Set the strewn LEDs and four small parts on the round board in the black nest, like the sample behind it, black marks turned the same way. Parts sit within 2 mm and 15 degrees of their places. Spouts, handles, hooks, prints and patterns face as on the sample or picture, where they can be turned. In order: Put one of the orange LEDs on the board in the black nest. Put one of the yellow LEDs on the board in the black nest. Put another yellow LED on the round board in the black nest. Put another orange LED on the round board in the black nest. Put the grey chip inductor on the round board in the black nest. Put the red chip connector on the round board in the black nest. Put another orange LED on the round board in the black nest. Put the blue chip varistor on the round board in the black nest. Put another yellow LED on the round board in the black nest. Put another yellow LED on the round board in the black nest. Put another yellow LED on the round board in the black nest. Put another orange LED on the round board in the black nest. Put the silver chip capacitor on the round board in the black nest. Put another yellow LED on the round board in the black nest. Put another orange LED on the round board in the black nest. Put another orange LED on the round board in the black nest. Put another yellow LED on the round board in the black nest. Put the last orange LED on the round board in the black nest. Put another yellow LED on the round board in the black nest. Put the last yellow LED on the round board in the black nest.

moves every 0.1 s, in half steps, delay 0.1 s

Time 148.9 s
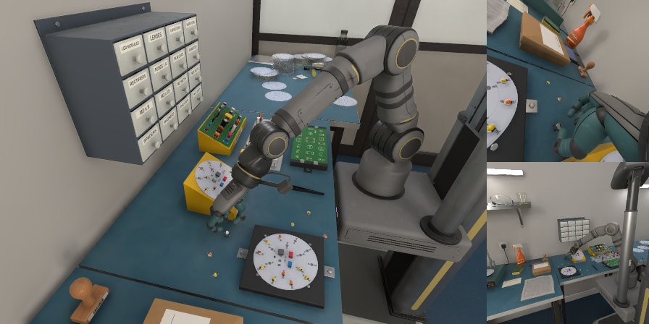C535 R493616351500600500417500444013t514521591i514558592m505536562e574533400

R493512500500484500500
R491512502500490500500
R493510500
hold
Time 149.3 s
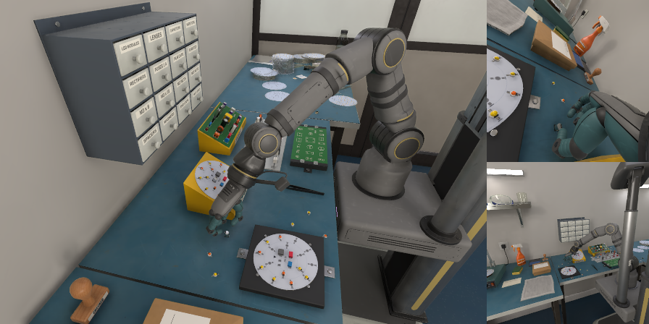C535 R491618351500600500423500436013t514521591i514558592m505536562e571534402

hold
R498500501
hold
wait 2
R503508500500490500500t500503500i500497500
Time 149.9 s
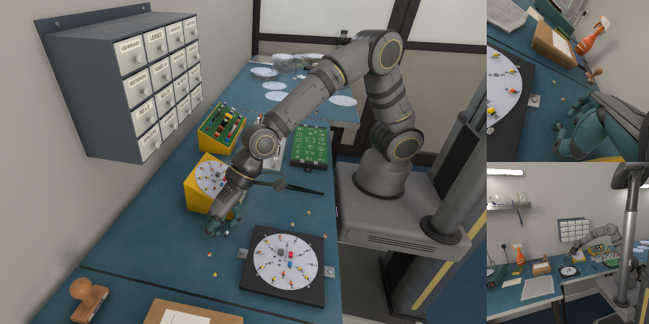C535 R491619351500600500423500436013t514521591i514558592m505536562e570534402

R503518500500480500500t501505500i501495500
R503524500500480500500i501495500
R501520502t500503500i500495500
R501512502i500495500
